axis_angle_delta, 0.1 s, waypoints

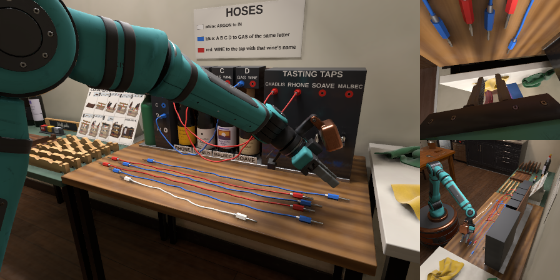R 790 -423 100, 14 -75 -64, 98 18 0, 25. Camera 99 -403 427, 86 41 -32, 42 -91 -3

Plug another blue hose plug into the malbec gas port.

position: 6.6 -0.4 -4.1; rotation: 0.00 0.01 -1.00 10.9
